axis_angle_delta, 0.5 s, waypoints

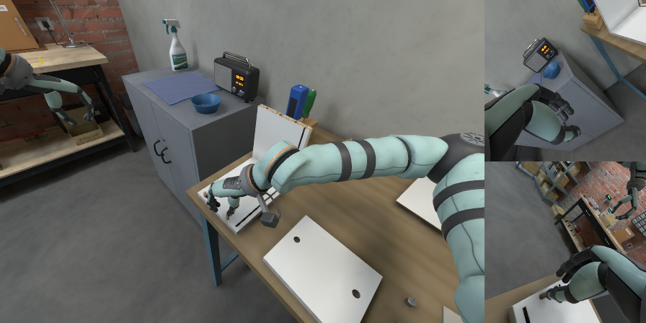R 433 -53 52, 7 8 -99, 49 86 11, 20, tips 16 20 107, 20 53 105, 5 53 105. L 670 256 185, 0 0 -100, -66 75 0, 18, tips 13 -24 105, 20 -55 105, 6 -55 105. Base. Head -14 32. Camera 180 -21 440, 71 -21 -68, -24 -97 5

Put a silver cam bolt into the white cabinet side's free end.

right position: -0.2 0.0 2.0; rotation: 0.75 -0.66 0.01 0.6; gripper: 1.6; thumb: -0.3 0.3 -0.2; index: 0.0 0.0 0.0; middle: 0.0 0.0 0.0
left position: -0.3 0.0 0.3; rotation: -0.15 -0.96 -0.23 0.2; gripper: 1.8; thumb: 0.0 0.0 -0.1; index: 0.0 0.1 0.0; middle: 0.0 0.0 0.0
base: 0.0 0.0 0.0
